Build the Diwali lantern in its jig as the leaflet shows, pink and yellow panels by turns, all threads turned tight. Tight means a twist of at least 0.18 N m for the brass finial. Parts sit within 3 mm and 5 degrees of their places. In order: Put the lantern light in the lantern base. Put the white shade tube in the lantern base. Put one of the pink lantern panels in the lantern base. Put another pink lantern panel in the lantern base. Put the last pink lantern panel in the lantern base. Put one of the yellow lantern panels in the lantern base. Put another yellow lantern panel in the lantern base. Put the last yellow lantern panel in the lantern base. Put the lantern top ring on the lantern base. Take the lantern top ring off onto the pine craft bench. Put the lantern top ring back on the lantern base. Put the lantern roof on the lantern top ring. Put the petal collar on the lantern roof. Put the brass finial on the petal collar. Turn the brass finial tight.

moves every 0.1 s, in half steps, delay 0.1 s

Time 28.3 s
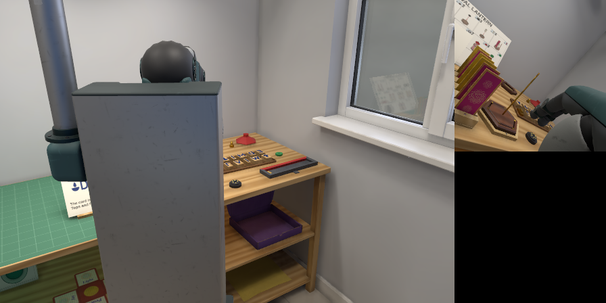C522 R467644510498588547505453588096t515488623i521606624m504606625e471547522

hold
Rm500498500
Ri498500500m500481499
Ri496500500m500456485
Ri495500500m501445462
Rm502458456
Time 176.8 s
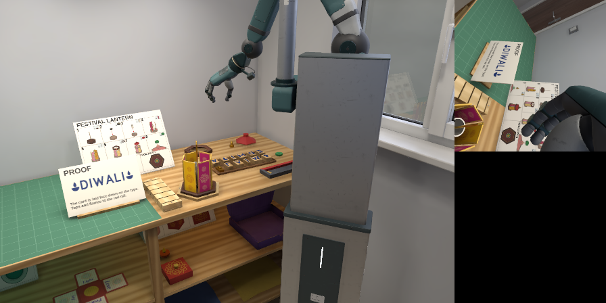C522 R493577590497591540400500494037t515521624i521573626m504573625e563452555

R506472499
hold
hold
hold
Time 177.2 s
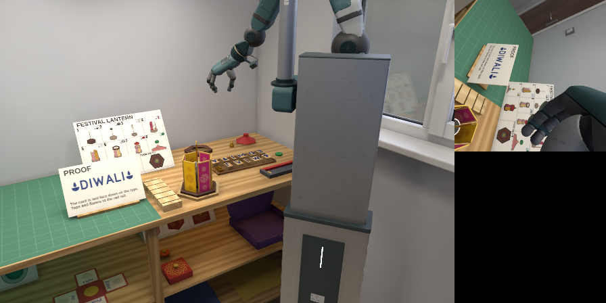C522 R495570590498591540400500495037t515521624i521573626m504573625e570448552

hold
B498500507
B494500518
B488500533
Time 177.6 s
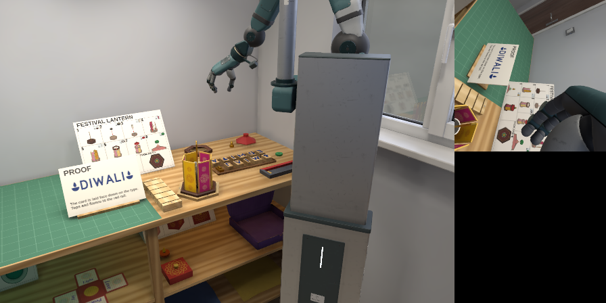C522 R494570588497592540400500493037t515521624i521573626m504573625e569448551

R497498495502498499500 B484499546
B480499558
B477499567
R502500499 B474498574
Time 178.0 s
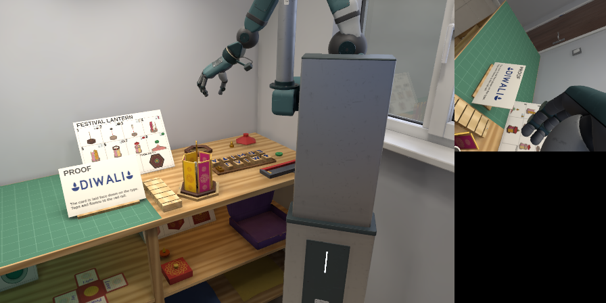C522 R484570568492591540402500479037t515521624i521573626m504573625e564448540

B472498580
B472498581
B472498580
B473498578
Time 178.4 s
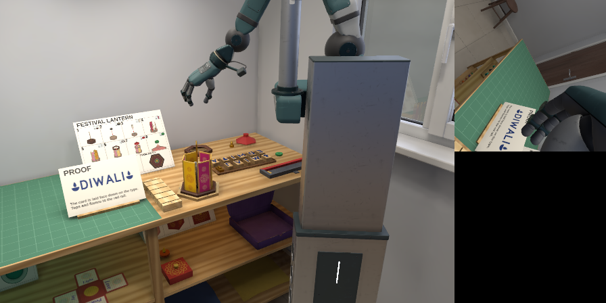C522 R474570532483591537409501458037t515521624i521573626m504573625e558448522

B474498572
B478498564
B481499554
B485499542
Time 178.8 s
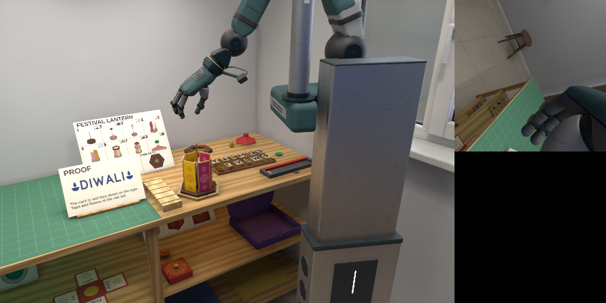C522 R472570502477591534418501442037t515521624i521573626m504573625e556448510

R500500504 B489499529
B495500516
R500500504
R500500504 B500500501
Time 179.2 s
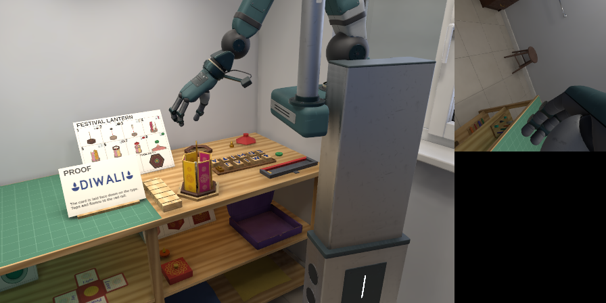C522 R473570487474591531424501435037t515521624i521573626m504573625e556448503

B499500502
B498500505
B497500507
B497500508
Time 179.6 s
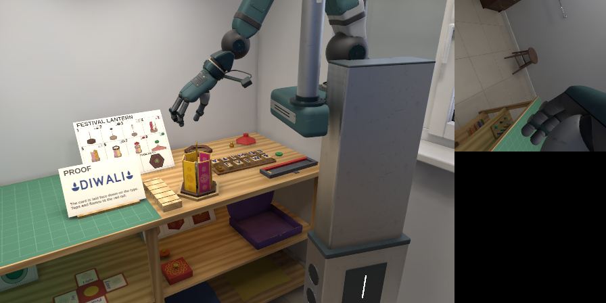C522 R473570486474591531424500435037t515521624i521573626m504573625e556448502

B497500509
B497500511
B496500513
B495500514
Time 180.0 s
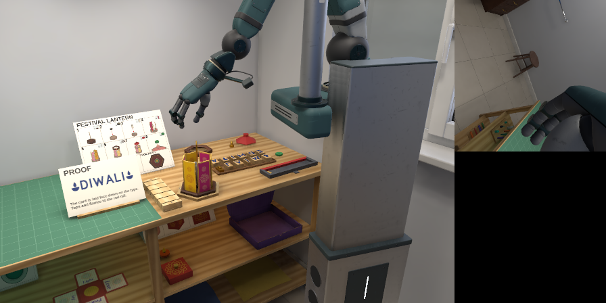C522 R474570482473591530426500433037t515521624i521573626m504573625e556448500

B495500514
B494500515
B494500517
B494500518
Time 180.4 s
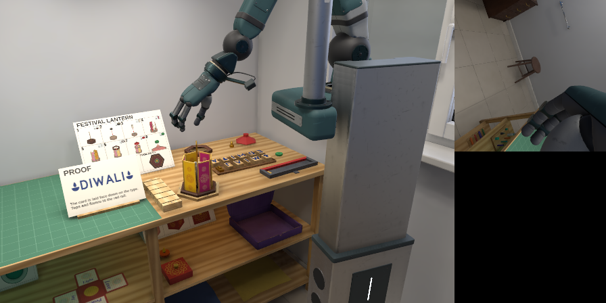C522 R475570476472591529429500430037t515521624i521573626m504573625e557448497

B494500518
B494500518
B493499518
B493499519
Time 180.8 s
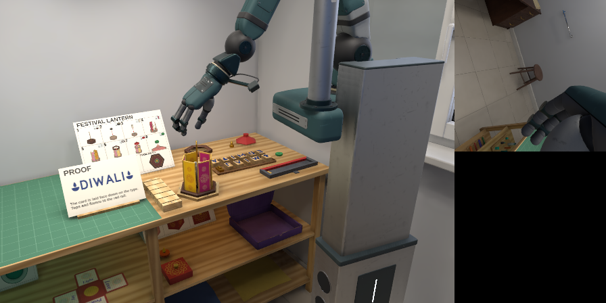C522 R476570467470591528433500426037t515521624i521573626m504573625e557448493

B493499519
B494499518
B494499518
B494499518
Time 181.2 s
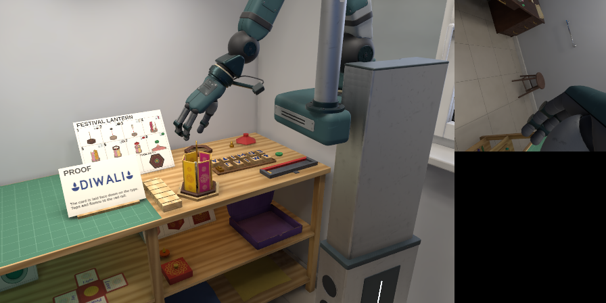C522 R479570458469591526437501423037t515521624i521573626m504573625e558448489

B494499517
B494500516
B494500516
B495500516
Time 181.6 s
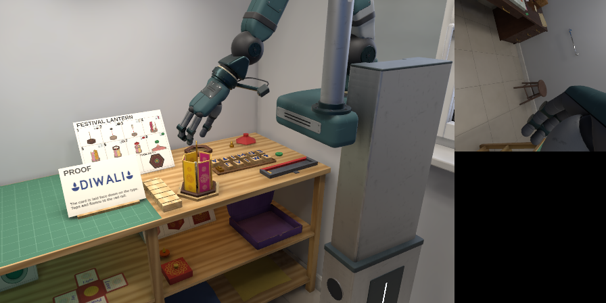C522 R481570451467591525441501420037t515521624i521573626m504573625e559448485

B495500515
B495500513
B496500512
B497500510
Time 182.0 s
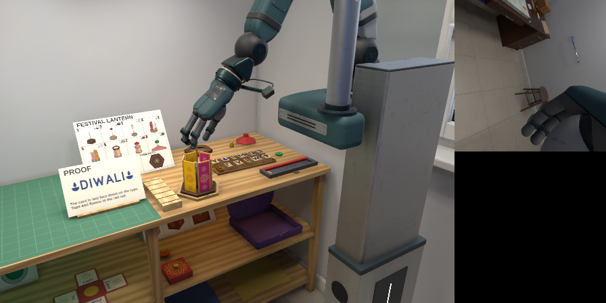C522 R484570444466591523444501417037t515521624i521573626m504573625e560448481

B497500509
B497500508
B498500506
B498500504
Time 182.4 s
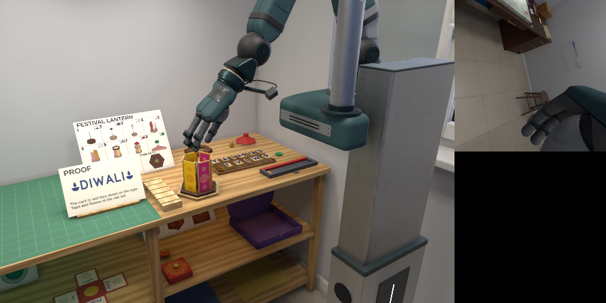C522 R486570440466591522446500416037t515521624i521573626m504573625e561448479

B499500503
hold
hold
hold
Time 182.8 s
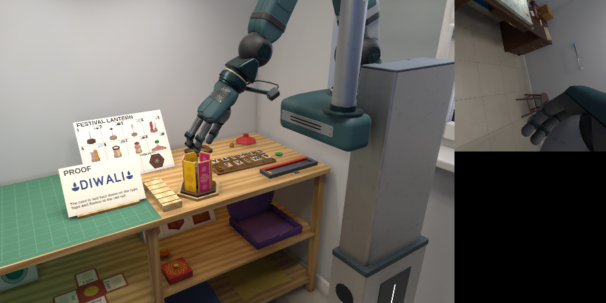C522 R486570439466591522447501415037t515521624i521573626m504573625e561448479

hold
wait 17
B501500502
B503500508
B506500518
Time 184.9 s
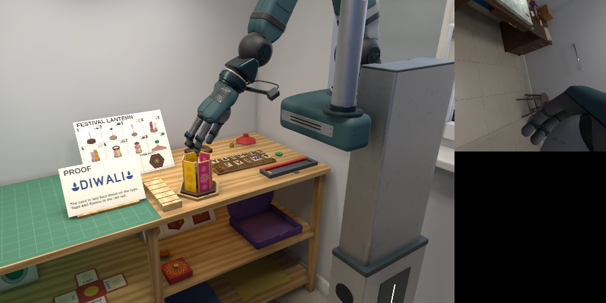C522 R486570439465591522447501415037t515521624i521573626m504573625e561448479

B510500528
R500500500 B514500537
R500500500 B517501546
B519501555
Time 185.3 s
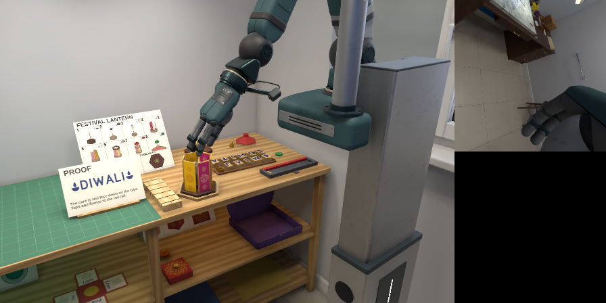C522 R488570433463591518456500410037t515521624i521573626m504573625e558448480

B522501562
R501500497 B525502568
B527502574
B529502579
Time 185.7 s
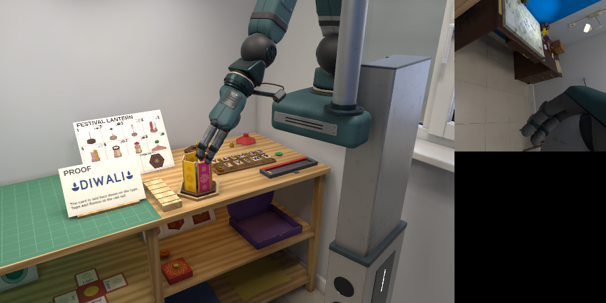C522 R492570422461591512471500404037t515521624i521573626m504573625e555448481

B530502582
B531503586
R502500499 B532503588
B532503587
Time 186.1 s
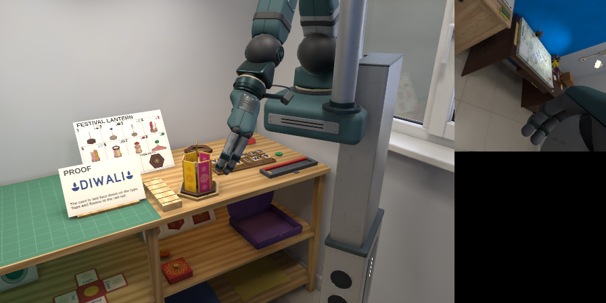C522 R501570410459591503495500400037t515521624i521573626m504573625e548448481

B532503586
B531503586
B530503582
B529503578
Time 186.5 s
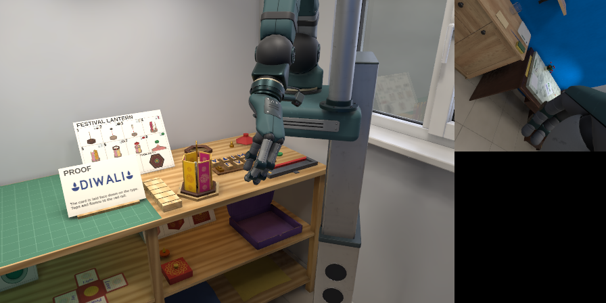C522 R513570399460591493519500402037t515521624i521573626m504573625e541448480

B528502572
B525502566
B522502561
R501500502 B520502555
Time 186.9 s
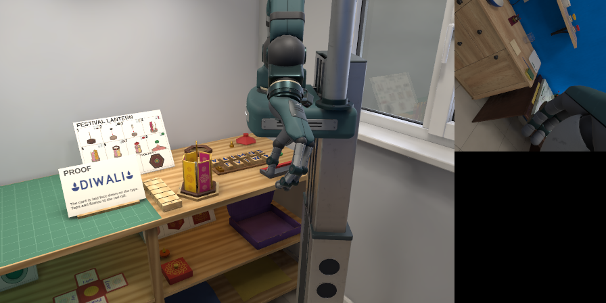C522 R524570393462591484539500408037t515521624i521573626m504573625e535448478

B517501546
B514501537
B510501528
R500498500 B507501520
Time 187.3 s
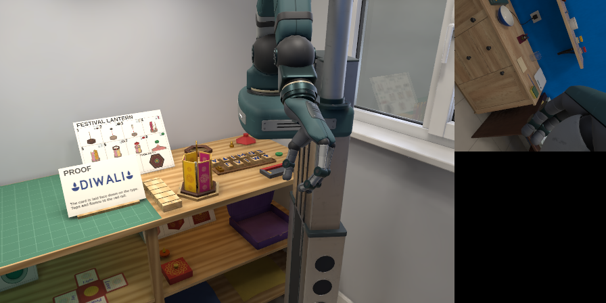C522 R532570391465591480550500413037t515521624i521573626m504573625e532448476

B503501510
hold
hold
B500500500
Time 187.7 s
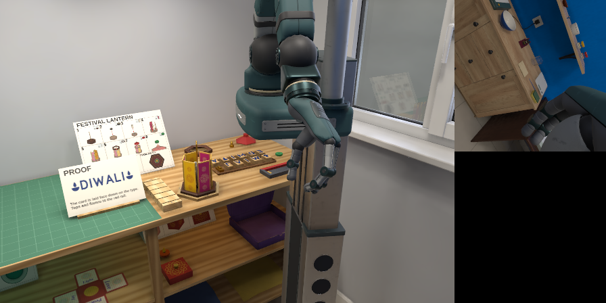C522 R533570390465591479552500415037t515521624i521573626m504573625e531448475

R500504500
R500512500e500512500
R500520500e499520503
R500526500e500528504
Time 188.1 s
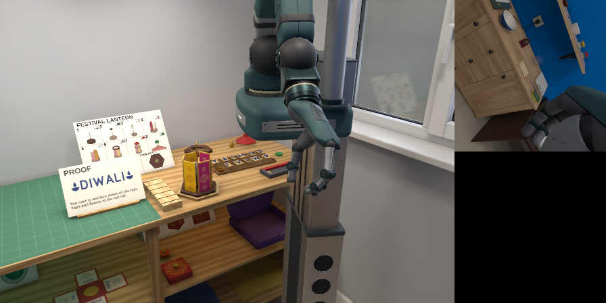C522 R533571390465591479552500415037t515521624i521573626m504573625e531449475

R500532500e499532503
R498540501e501540502
R500546500e500544500
R500552500e500548496
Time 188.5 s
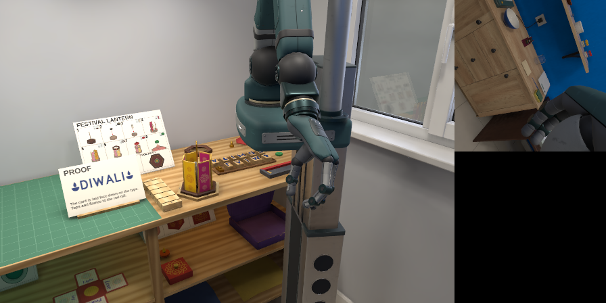C522 R533579390465591479552501415037t515521624i521573626m504573625e531456475

R501558502e501550488
R501552502e501546493
R500544500e500542500
R500540500e499544503
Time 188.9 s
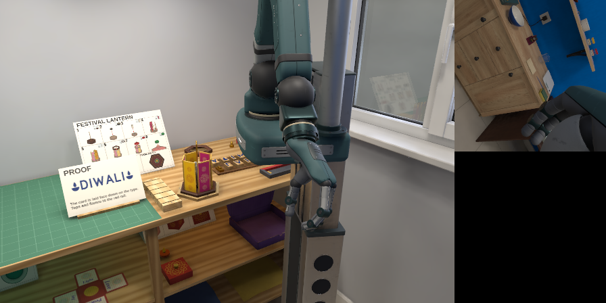C522 R533590390465591479552501415037t515521624i521573626m504573625e531466473

R500542500e499544503
R500544500e501544502
R500544500e500544500
R500542500e500544500
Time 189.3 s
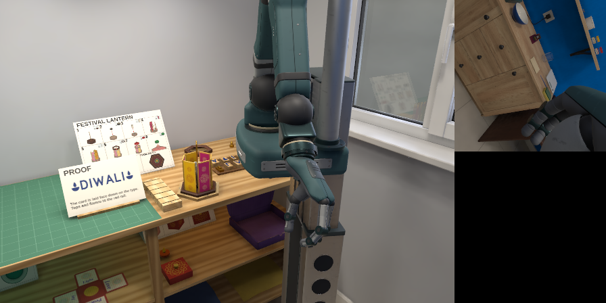C522 R533600390465591479552500415037t515521624i521573626m504573625e531477474

R501544502e500544500
R501544502e501544502
R498546501e500546500
R500544500e500544500
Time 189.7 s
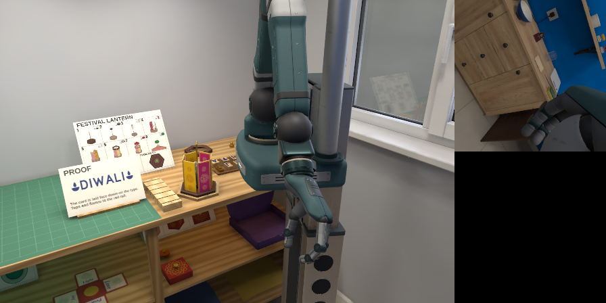C522 R533608390465591479552500415037t515521624i521573626m504573625e531484474

R500542500e500542500
R500540500e501542502
R500544500e500544500
R500544500e500544500
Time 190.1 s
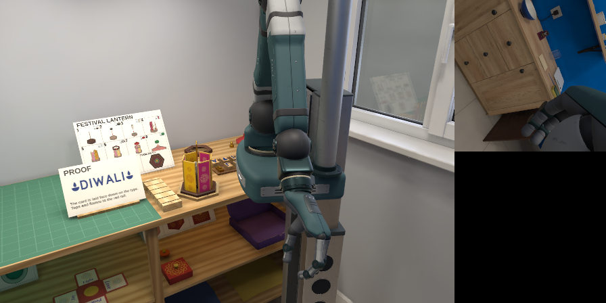C522 R533617390465591479552500415037t515521624i521573626m504573625e531493474

R500542500e500544500
R500544500e500544500
R501544502e500544500
R500542500e501542502
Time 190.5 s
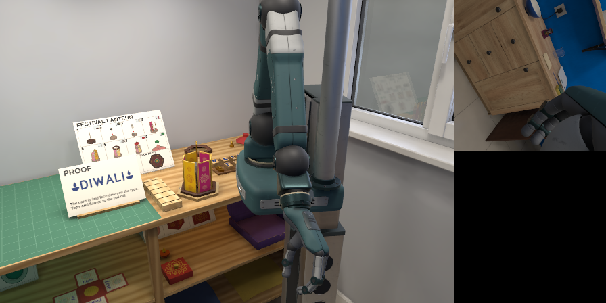C522 R533626390465591479552500415037t515521624i521573626m504573625e531502473

R500542500e500544500
R498546501e499544498
R499542503e500544500
R500542500e501542502
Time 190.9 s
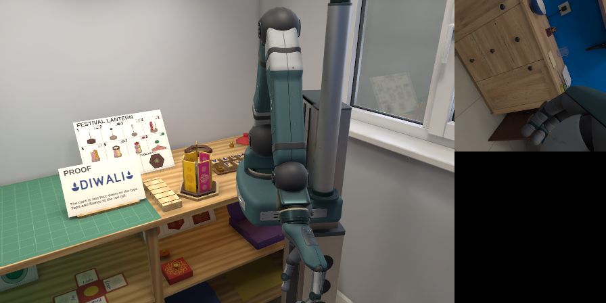C522 R533635390465591479552501415037t515521624i521573626m504573625e531511473

R500542500e501544502
R500546500e500546500
R500546500e500546500
R500546500e499546498
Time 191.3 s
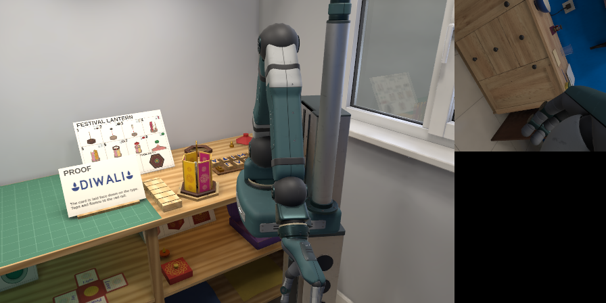C522 R533644390465591479552500415037t515521624i521573626m504573625e531520474

R500544500e500544500
R500542500e501542502
R501544502e500544500
R501542502e501544502
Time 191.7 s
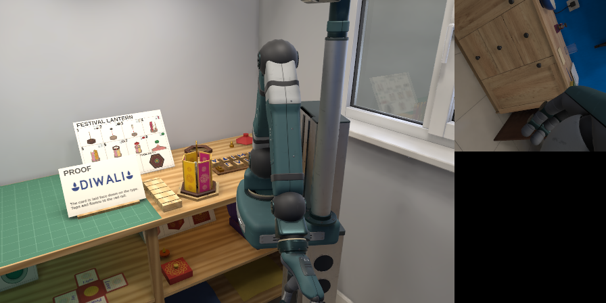C522 R533653390465591479552500415037t515521624i521573626m504573625e531529474

R500538500e500542504
R500532500e499540512
R500524500e500530509
R500516500e500520504
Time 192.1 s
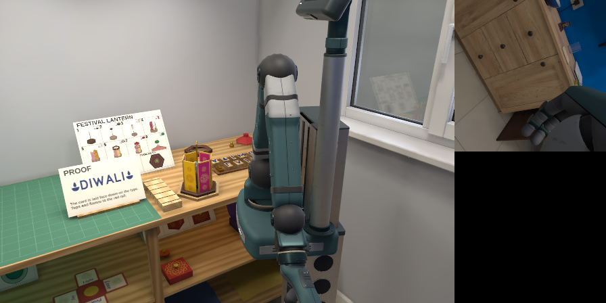C522 R533660390465591479552500415037t515521624i521573626m504573625e531538475

R500508500
hold
hold
hold
R477498494499508498500
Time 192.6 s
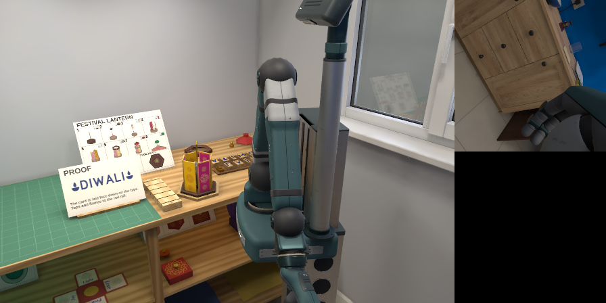C522 R533662390465591479552500415037t515521624i521573626m504573625e531540475

R450494485501516497500
R420490479500526496500
R402488477499530494500
R390486481499534494500
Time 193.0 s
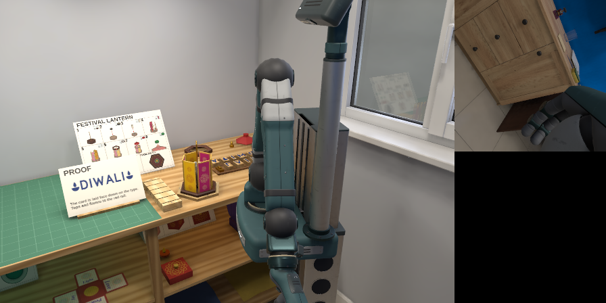C522 R522660388465592484541499409037t515521624i521573626m504573625e528540474

R383484484499534494500
R379484491499536494500
R376484497499534494500
R377484503499534494500
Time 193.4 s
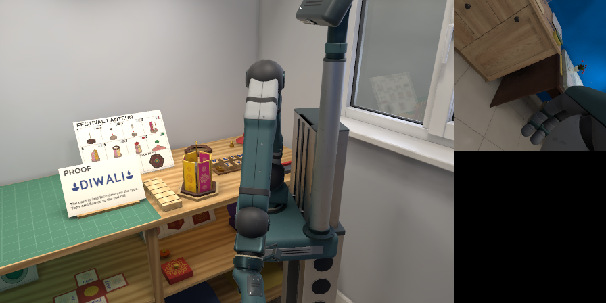C522 R503658385467594491520498402037t515521624i521573626m504573625e523541474

R377486509497534495500
R377486514497534495500
R377486521498532496500
R379486526498532496500
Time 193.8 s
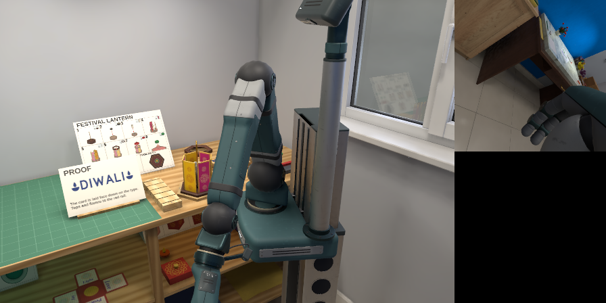C522 R480655387470595497496496400037t515521624i521573626m504573625e517542474

R380486533497532495500
R383486538496532496500
R385486543496532497500
R385486548496532497500
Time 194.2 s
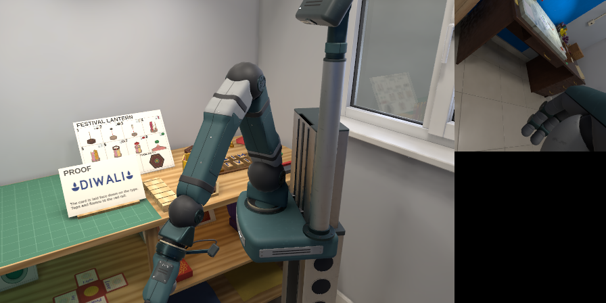C522 R457652393473596502474495404037t515521624i521573626m504573625e511542475

R387486552498532496500
R391486559498532496500
R395486563496530497500
R397486567496530497500
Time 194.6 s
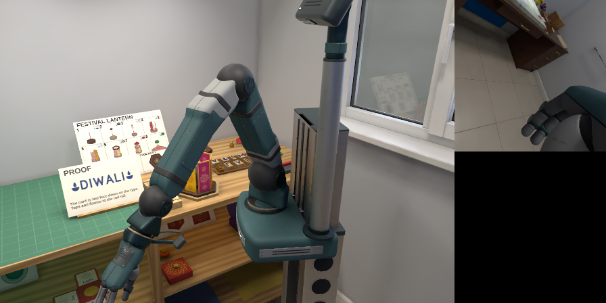C522 R435650403478597505453494412037t515521624i521573626m504573625e504543477

R399488570496530497500
R403486575496530497500
R406486580495530498500
R410488585496530497500
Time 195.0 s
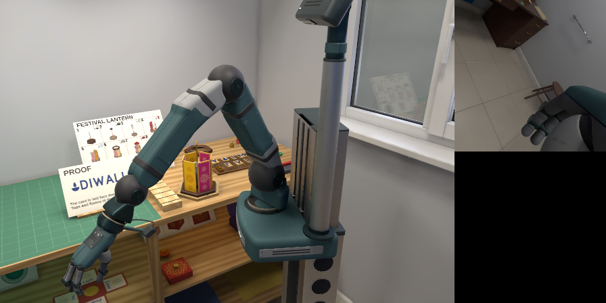C522 R414647418482598507434493426037t515521624i521573626m504573625e497545481

R413488586496528497500
R417488590496528497500
R421488593495528498500
R425488597495528498500
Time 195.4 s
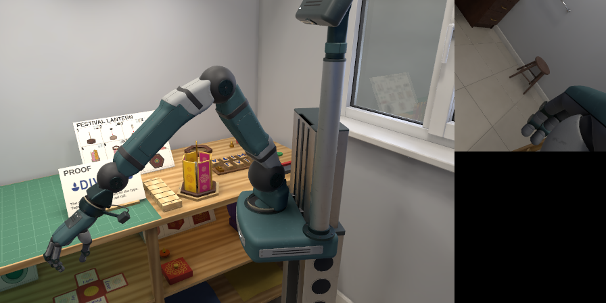C522 R399645433485599507421493439037t515521624i521573626m504573625e493546485

R428488598496528500500
R434488602496528500500
R438488604496528500500
R442488604495526498500
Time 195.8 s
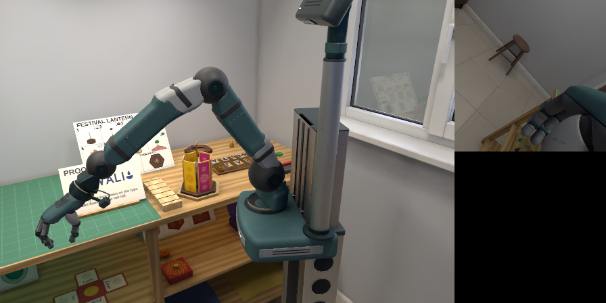C522 R384642455488599506409492458037t515521624i521573626m504573625e487548491

R446488607496526497500
R450488610496526500500
R453488613496526500500
R460488613496526500500
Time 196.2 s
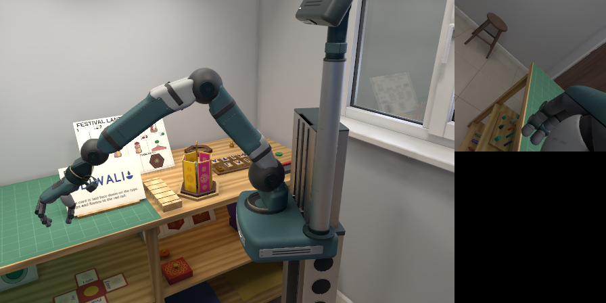C522 R374640476490599505403491476037t515521624i521573626m504573625e483549497

R463488614496526500500
R468490616496526500500
R471490617496526500500
R475488617496526500500
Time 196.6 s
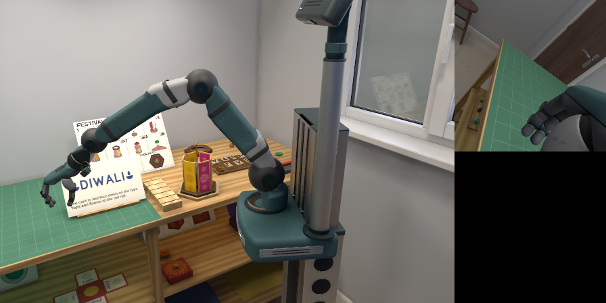C522 R367637499492600503400492495037t515521624i521573626m504573625e480551504

R480488617496526500500
R485490619496524500500
R488490620496524502500
R493490622496524502500
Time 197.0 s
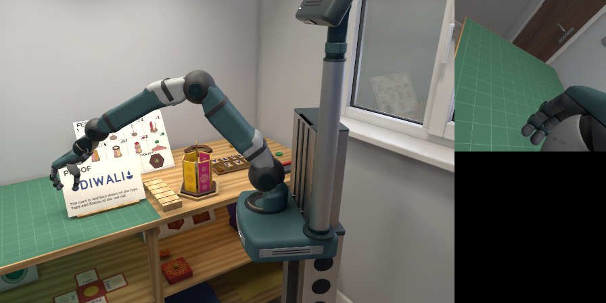C522 R364635519492600501401492511037t515521624i521573626m504573625e479552510

R497490620496526502500
R501490620496526500500
R506488620496524502500
R512490619496524502500
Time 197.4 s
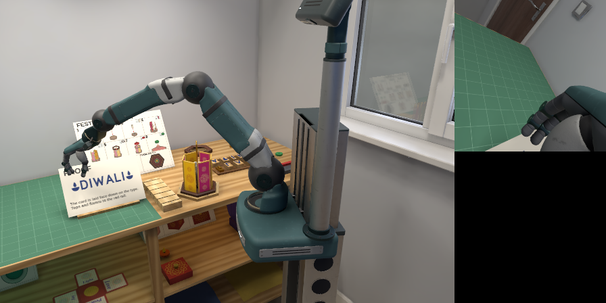C522 R363633542491600499405492529037t515521624i521573626m504573625e477554517

R515490620496524502500
R518490616496524502500
R521490619496524502500
R526490616496524502500
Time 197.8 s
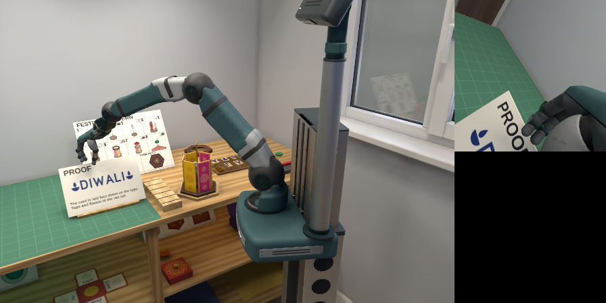C522 R366631566490599497411492545037t515521624i521573626m504573625e477557525

R530490615496524502500
R535490615496524502500
R538490613496524502500
R542490611496524502500
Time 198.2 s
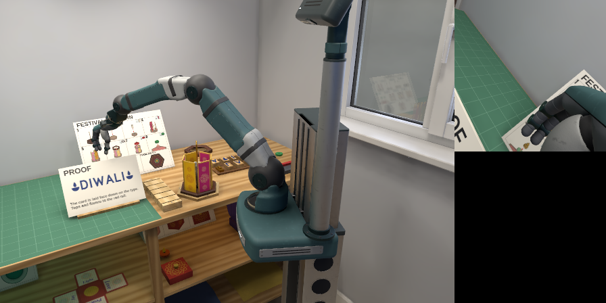C522 R373629591488599496421493562037t515521624i521573626m504573625e479560535

R545490609497522504500
R548490610497522504500
R548490601499520503500
R533496566498514501500
